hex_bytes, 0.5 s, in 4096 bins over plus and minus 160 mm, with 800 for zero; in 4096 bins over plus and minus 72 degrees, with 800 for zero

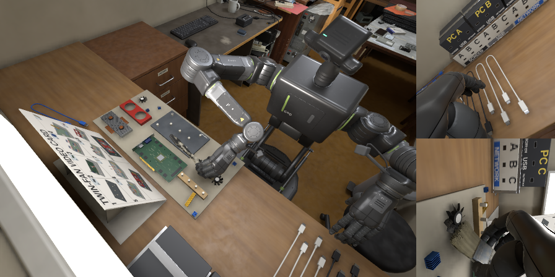R 44 677 358, -68 70 20, -29 -2 -96, 33, tips 15 23 124, 21 71 125, 5 70 125, -13 67 122, -28 68 109. L 437 573 160, 0 100 0, 66 0 75, 96, tips 15 12 123, 21 -106 124, 4 -106 125, -13 -107 122, -28 -104 102. Base. Camera 1531, 7 81 58, 100 -9 0

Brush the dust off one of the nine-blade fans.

7F68537FC800800800D1F80F8337DA8077DC7EA7FD7F47F58008008008008008007FC802800800800800000800800800800800800800800800800800800800800800800800800
